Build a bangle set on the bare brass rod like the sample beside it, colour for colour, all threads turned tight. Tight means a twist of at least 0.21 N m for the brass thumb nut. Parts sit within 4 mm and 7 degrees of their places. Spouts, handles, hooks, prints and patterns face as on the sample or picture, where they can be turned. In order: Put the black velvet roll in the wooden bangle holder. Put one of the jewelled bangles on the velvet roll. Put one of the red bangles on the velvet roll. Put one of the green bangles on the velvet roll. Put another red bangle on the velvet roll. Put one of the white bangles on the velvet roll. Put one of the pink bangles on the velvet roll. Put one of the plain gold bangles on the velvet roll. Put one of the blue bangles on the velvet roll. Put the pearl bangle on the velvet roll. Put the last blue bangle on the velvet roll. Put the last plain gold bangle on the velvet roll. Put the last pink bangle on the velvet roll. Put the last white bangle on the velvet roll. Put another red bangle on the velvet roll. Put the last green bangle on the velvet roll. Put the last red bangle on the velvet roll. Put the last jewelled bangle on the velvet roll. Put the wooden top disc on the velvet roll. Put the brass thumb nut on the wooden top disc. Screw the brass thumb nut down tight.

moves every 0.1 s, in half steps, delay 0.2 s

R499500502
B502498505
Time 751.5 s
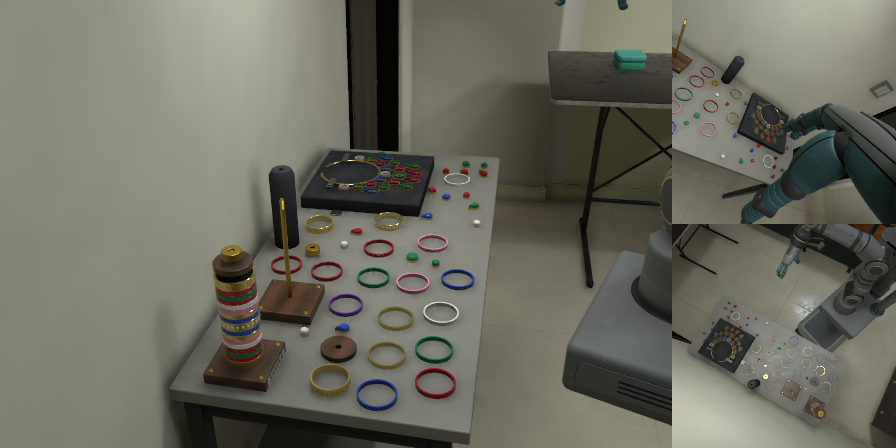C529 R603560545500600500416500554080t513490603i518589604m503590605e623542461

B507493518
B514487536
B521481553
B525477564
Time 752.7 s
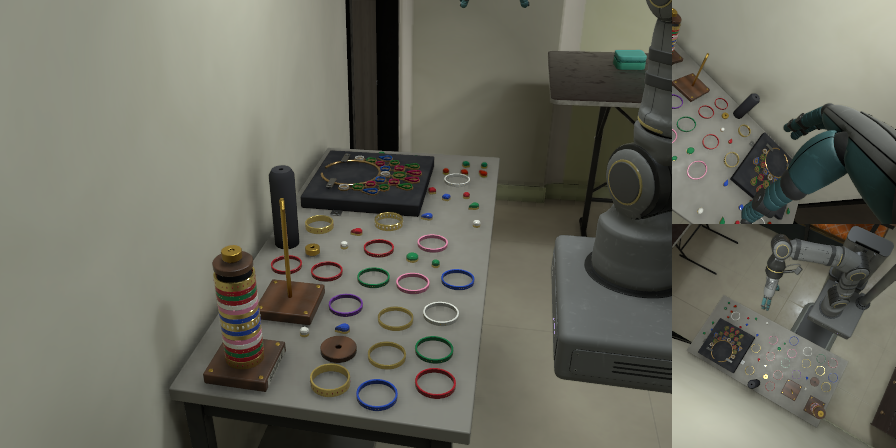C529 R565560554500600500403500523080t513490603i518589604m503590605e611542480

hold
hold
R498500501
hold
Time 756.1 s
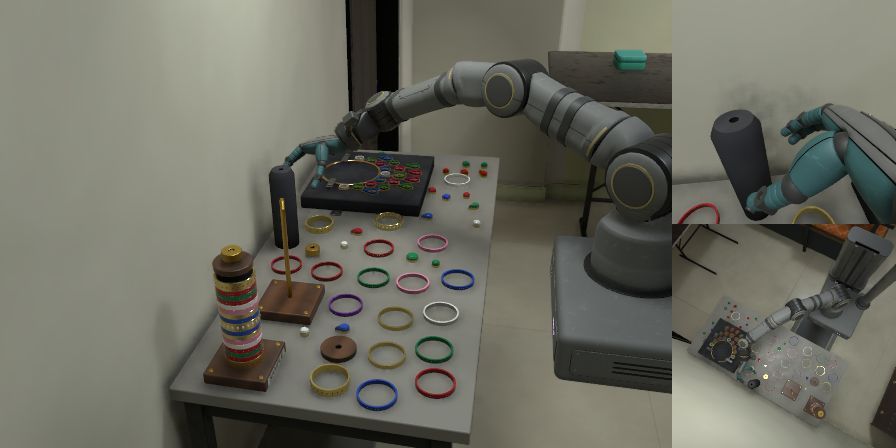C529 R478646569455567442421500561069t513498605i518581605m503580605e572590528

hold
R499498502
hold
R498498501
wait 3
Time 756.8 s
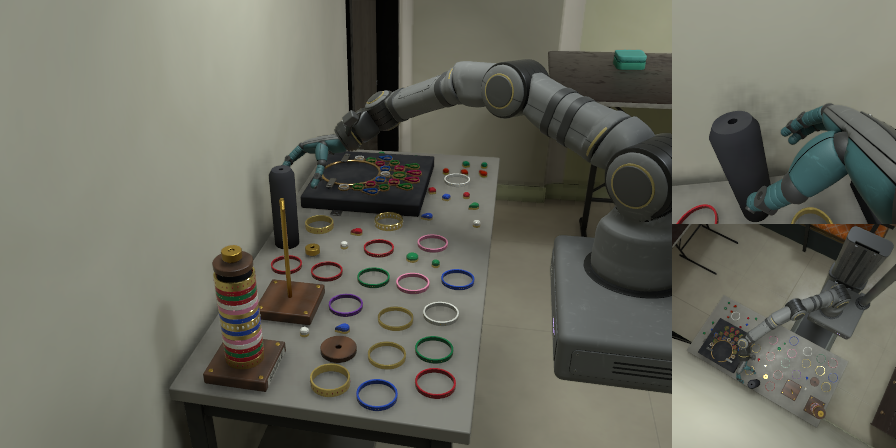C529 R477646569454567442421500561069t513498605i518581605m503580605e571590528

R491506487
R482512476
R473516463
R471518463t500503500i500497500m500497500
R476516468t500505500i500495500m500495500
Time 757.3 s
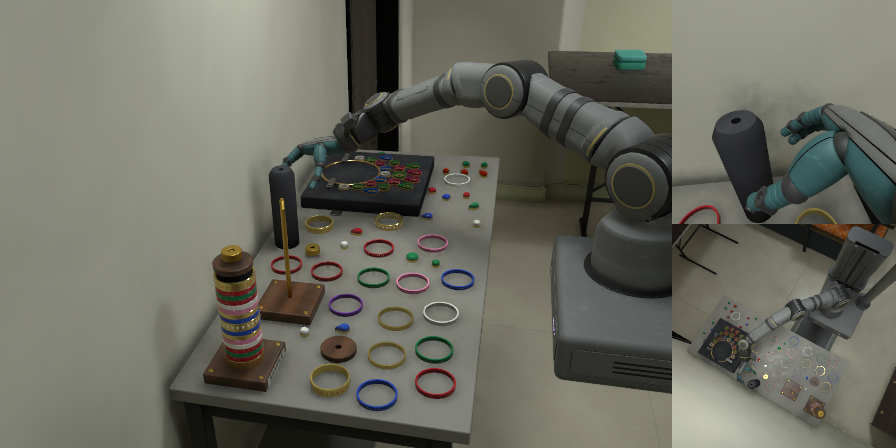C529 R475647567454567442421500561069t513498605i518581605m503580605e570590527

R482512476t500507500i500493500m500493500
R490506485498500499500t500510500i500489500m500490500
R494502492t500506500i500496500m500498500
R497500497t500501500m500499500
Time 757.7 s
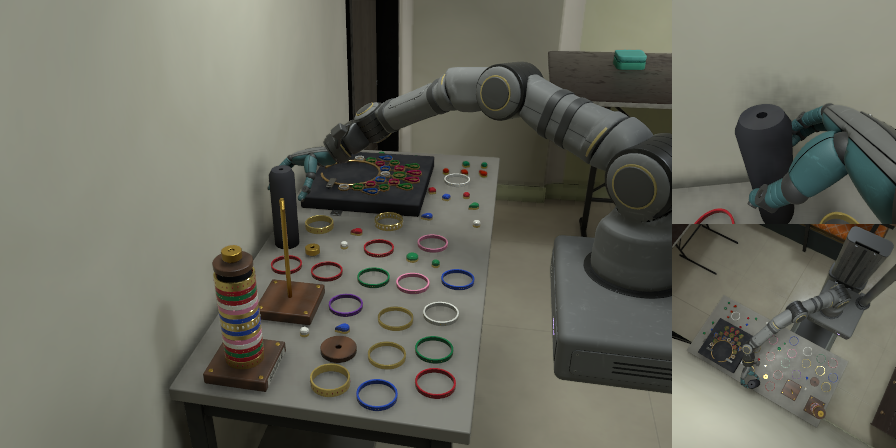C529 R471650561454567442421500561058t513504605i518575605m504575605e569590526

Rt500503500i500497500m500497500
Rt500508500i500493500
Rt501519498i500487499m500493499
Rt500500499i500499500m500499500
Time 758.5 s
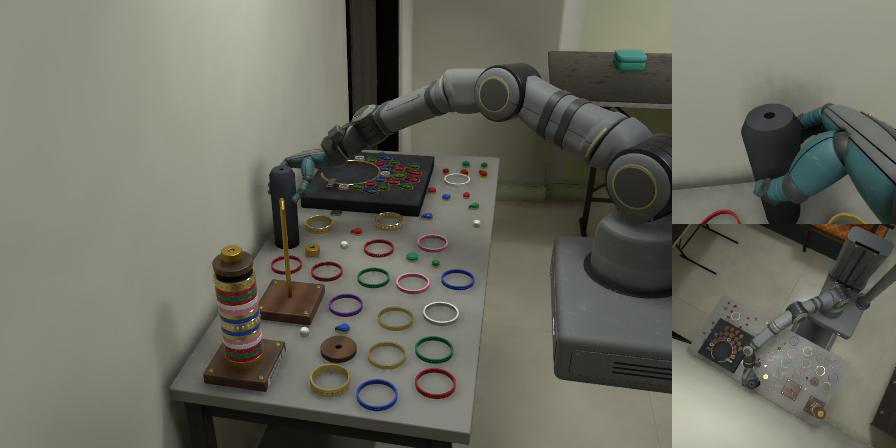C529 R471650560455567441421501561045t513511604i518568605m503569605e568590526

R502402469499482502500t501513498i500491499m500495499
R503386451499478502500t501509499i500494500m500496500
R505382439500476500500t501507500i500495500m500497500
R504386426500476500500t501505500i500496500m500498500
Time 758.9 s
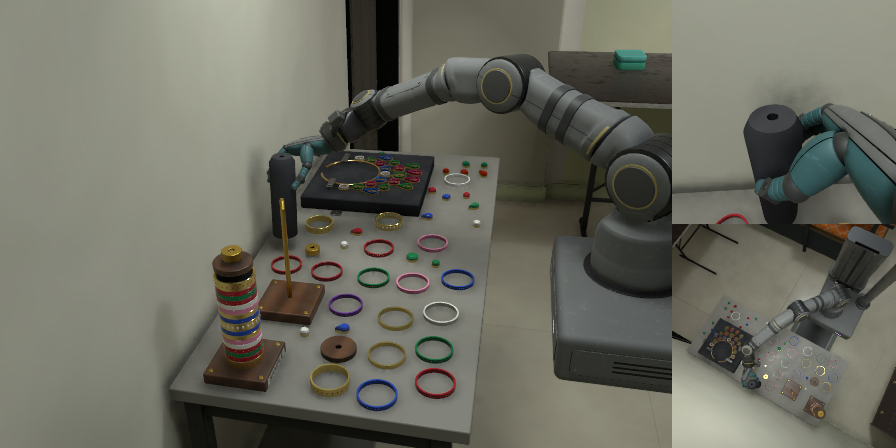C529 R471637557459567438417500555044t512511604i517567605m503568605e570583523

R505390421500476500500t501504500i500497500
R505396414500478500500t501504500i500498500m501499500
R506400410500476500500
R506406404500476500500t501506500i500496500m500498500
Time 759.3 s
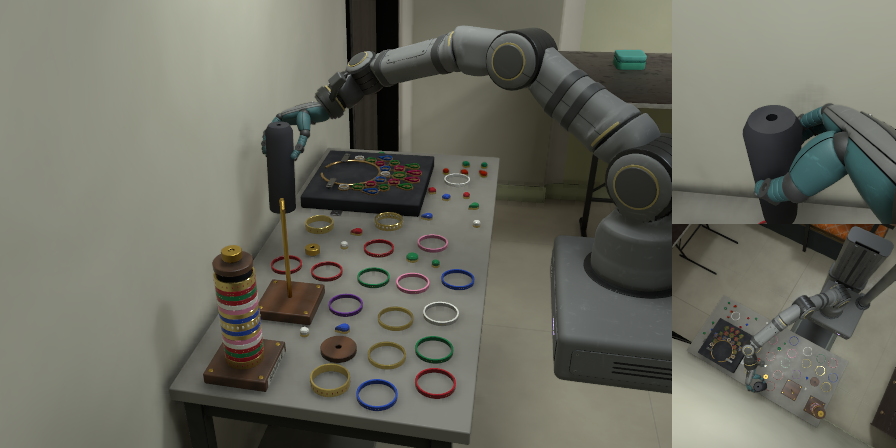C529 R472618544468567433410500543045t512510605i518568605m503568605e572571517

R506410402500476500500t501509499i500494499m500497499
R506420402500478500500t501511499m500496499
R508432405498480499500t501510499
R508450411498482499500t501508499m500497499
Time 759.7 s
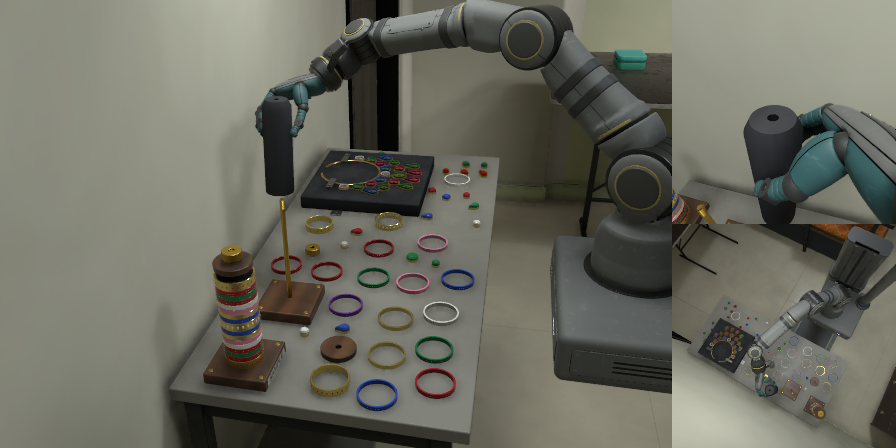C529 R474601527478567429405500530044t512510605i518567605m503568605e575563510

R505466421500484500500t501506500i500496500m500498500
R504486435500488500500i500497500
R504500447500490500500t501505500m500499500
R503508466
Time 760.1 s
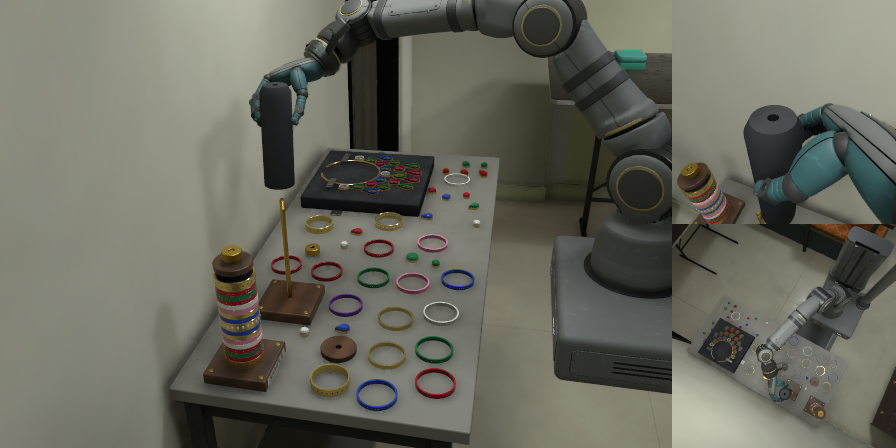C529 R475593512485567427402500520045t513510605i518567605m503568605e577558505

R502510478500494500500t501507499m500498499
Rt501508499i500495499m500497499
Rt501509499
hold
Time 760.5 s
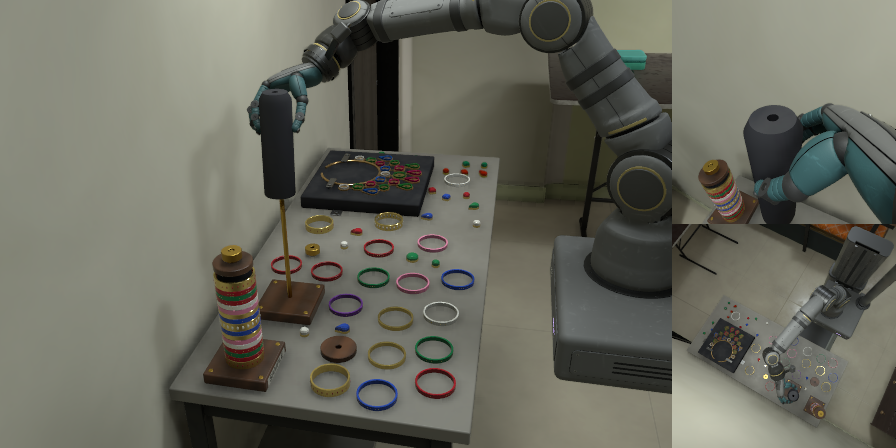C529 R476594505488567427401500516045t513510605i518568605m503568605e577557503

Rt501507499
Ri499496500
Rt501506499m501498500
R499502502504500499500t501505500i500497500
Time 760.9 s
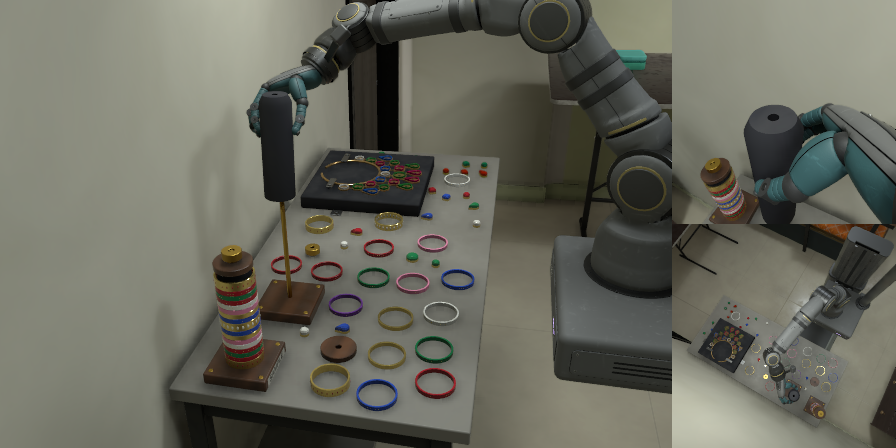C529 R476595505489567427401500515044t513510604i518567605m503568605e577557503

R498504501507500496500
R496504501512500495500m500498500
R496504501510500494500
R498506501507500498500t500507500i500496500
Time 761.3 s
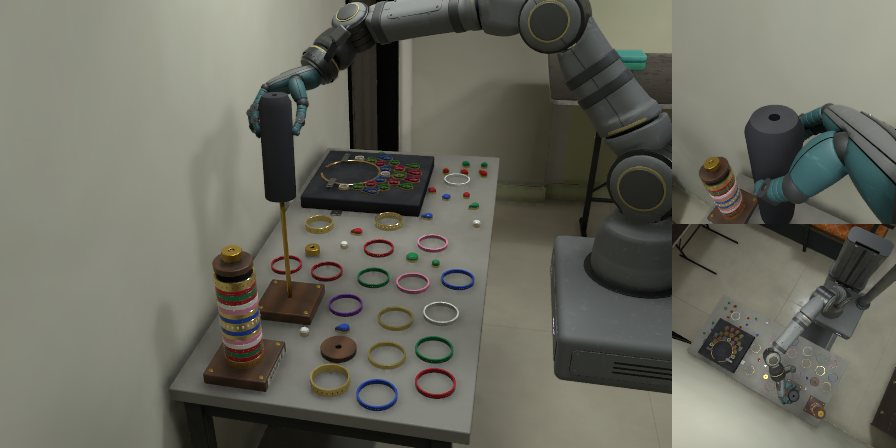C529 R476595505490569428401501515045t513510604i518568605m504568605e577557503

R500510500
R502516501
R502522501t501507499
R499536502i499495499m500497499
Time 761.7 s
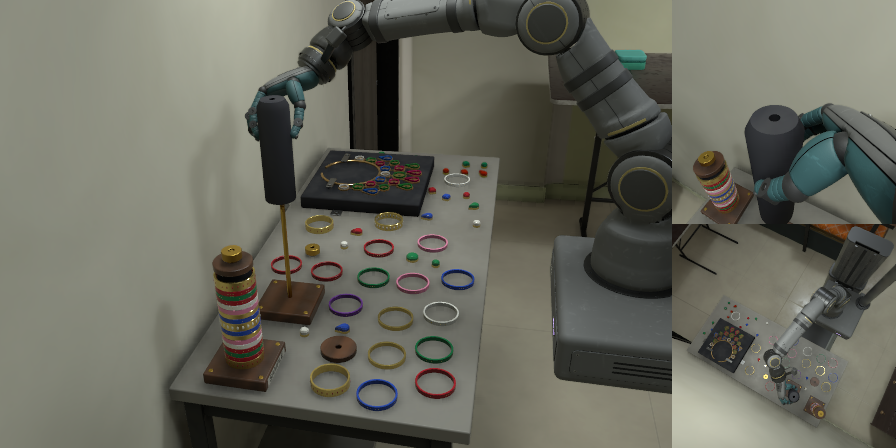C529 R475597505491572431401502515045t512510605i518568605m503568605e576557502

R499552502
R500574500
R500592500t501506500i500496500m500498500
R500602500i500497500
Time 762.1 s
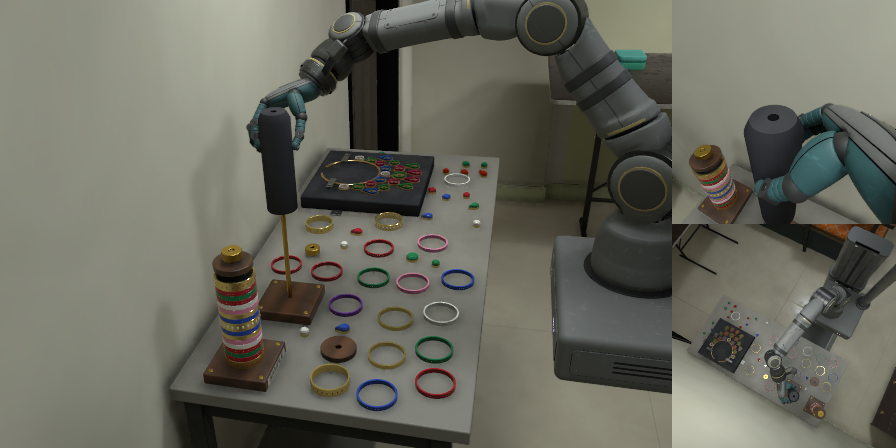C529 R475604505491572431401502515045t513510604i517567605m503568605e576558504

R501604502
R502602501
R502600501
R500590500t500507500i500496500
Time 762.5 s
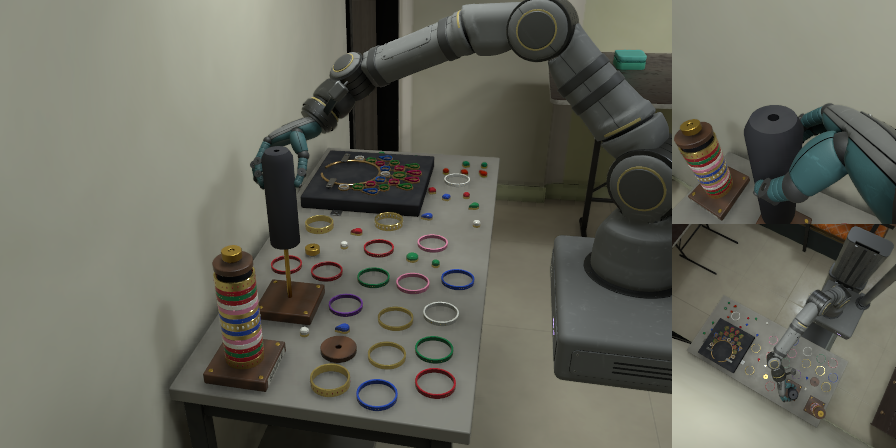C529 R475622505491572431401502515045t513510605i517568605m503568605e573563507

R500580500t500507499
R500564500
R500552500t501508499
R500534500t501507500
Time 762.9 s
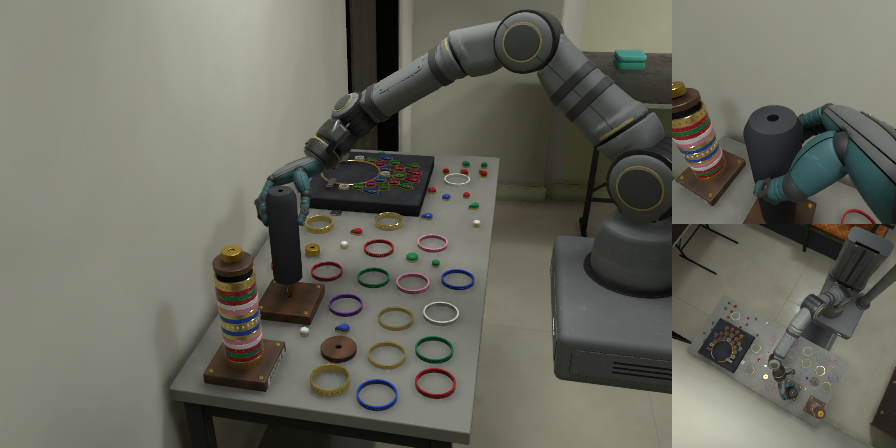C529 R475637505491572431401502515045t512510605i517568605m503568605e570568511

R500522500t501505500i500497500
R500512500t500502500i500499500m500499500
R500508500t500499500i500501500m500501500
Rt500499500m500502500
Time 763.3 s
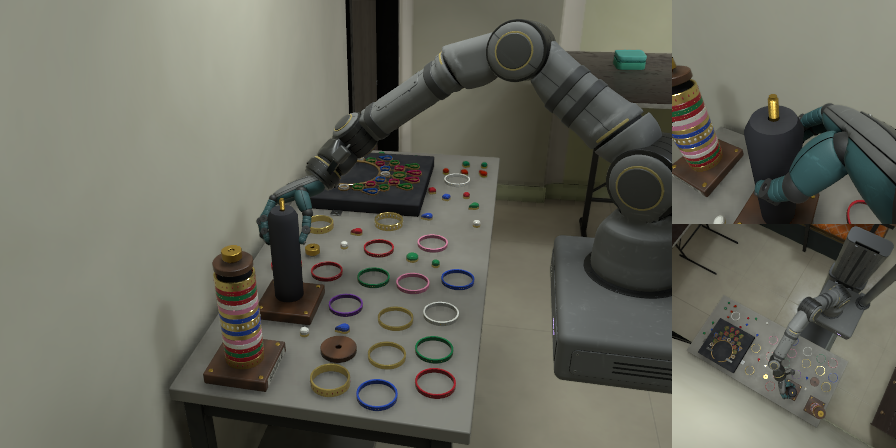C529 R475644505491572431401502515045t512510605i517568605m503568605e568571513

Rt500498500i500502500m500503500
Rt500498500i500503500m500503500
Rt500494500i500506500m500506500
Rt501490500i500511500m500510500
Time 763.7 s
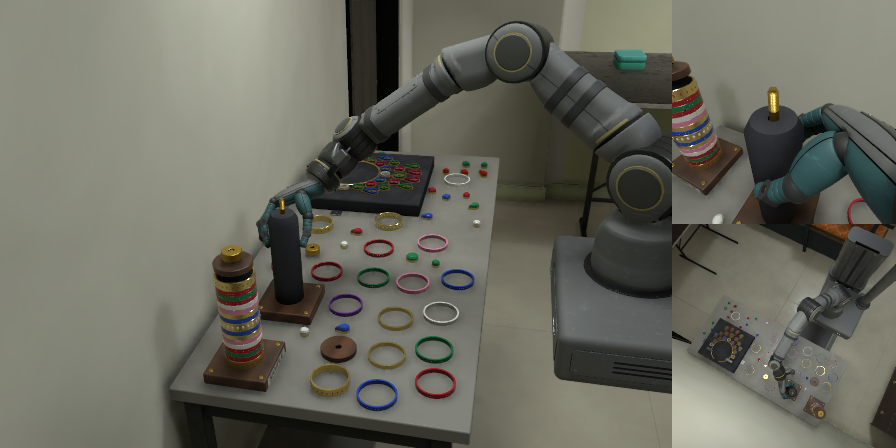C529 R475645505491572431401502515050t512508605i518570605m503571605e568571513

hold
hold
R503500518500504500500t500499500i500501500m500501500
R508502540499508502500
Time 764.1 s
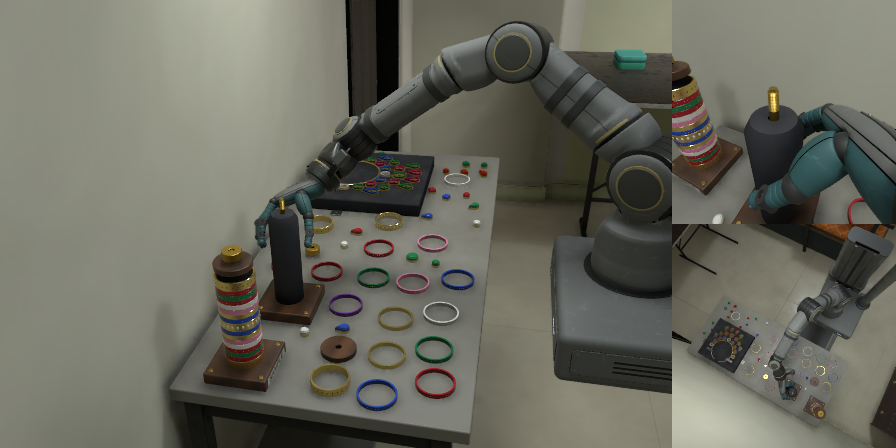C529 R475645505491572431401502515068t513499605i518580605m503580605e568571513

R516506577499514504500
R523512604498518506500
R528522624500522506500
R530530631500524506500e518528540
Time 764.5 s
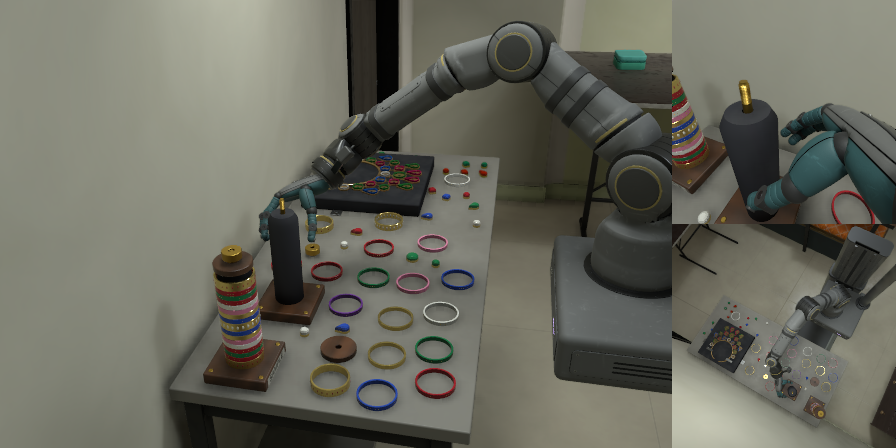C529 R477646516485571432402500522068t513499605i518580606m503580605e571572517

R530536631500526506500
R531538629498526506500
R531542627498526506500
R531544627500526508500
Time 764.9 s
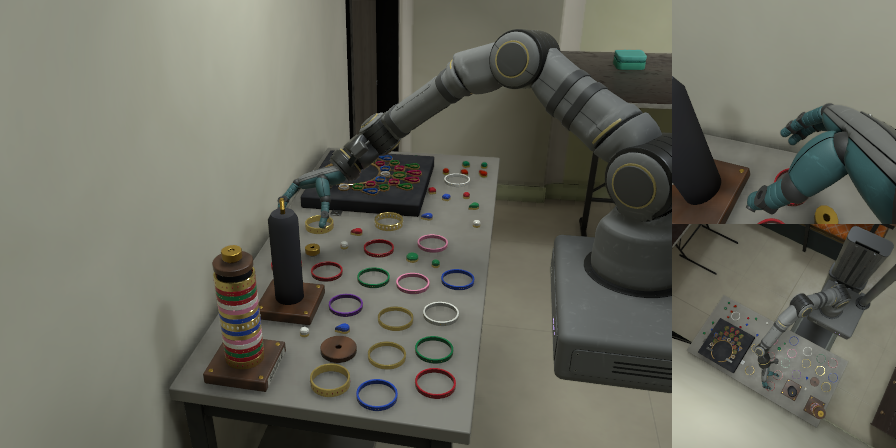C529 R482651539472570435407497536068t513499605i518580606m503580605e573578524

R532544625500526508500
R532544625500524508500
R531542619500524506500
R529540612500522506500
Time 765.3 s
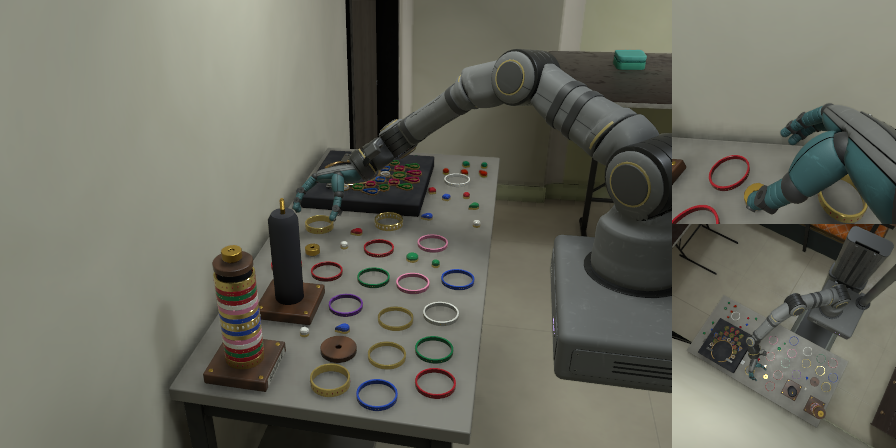C529 R487659561459568439414493550068t513499605i518580606m503580605e576589532

R525530590501518504500
R519520567499514504500
R510510538
hold
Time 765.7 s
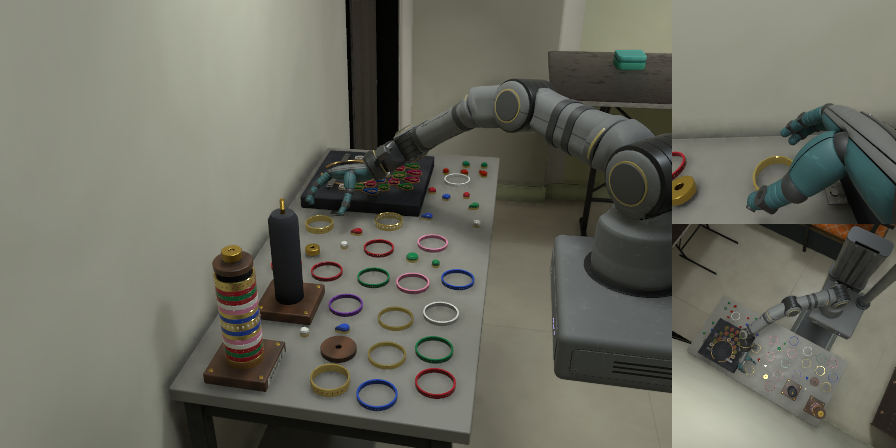C529 R491665578451567444420490559068t513499605i518580606m503580605e578602535

R499500504502502501500
hold
R501500498
hold
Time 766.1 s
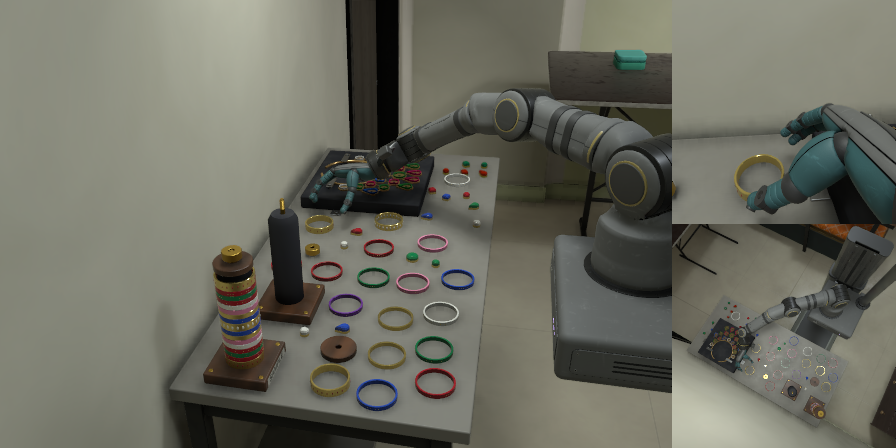C529 R491665581449567445421490561068t513499605i518580606m503580605e578604536

hold
R490508491
R481518480
R475528472
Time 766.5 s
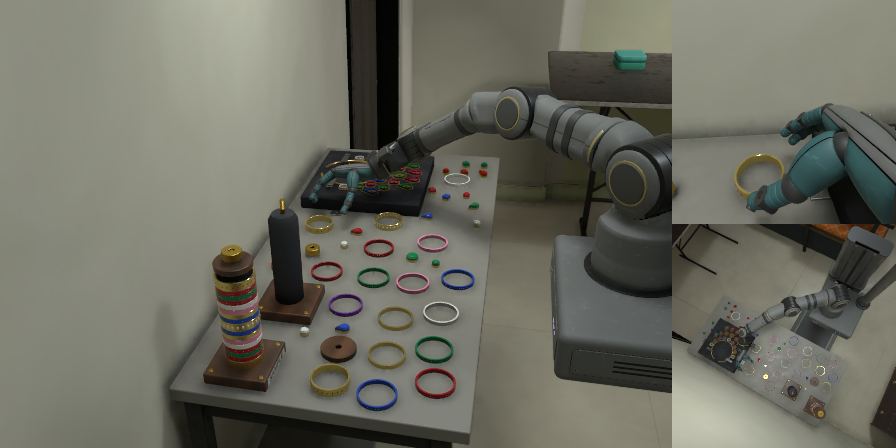C529 R491666580449567446421490561068t513499605i518580606m503580605e578604536

R476534475
R483530481
R489524489t500502500i500498500m501498500
Rt500507500i500492500m501492500
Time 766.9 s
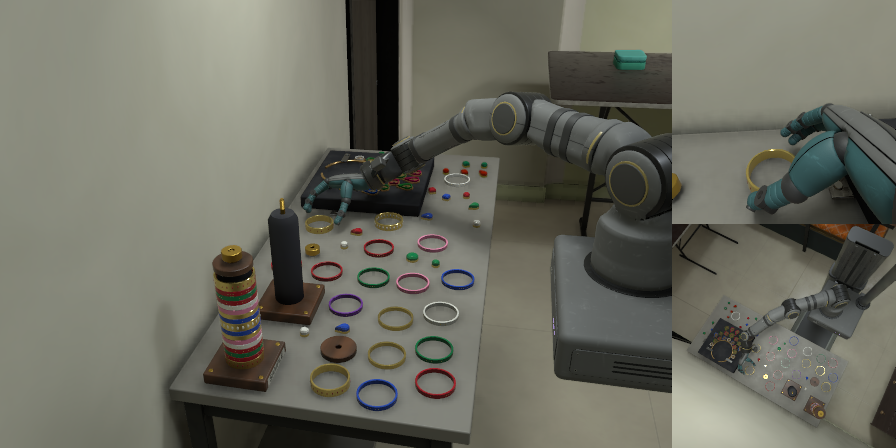C529 R487671576449567445421490561068t513499605i518580606m503580605e576607535

R499508498t500501500i500499500m501500500
Rt500506500i500497500m500498499
Rt500507500i500496500m500498500
Rt500508500
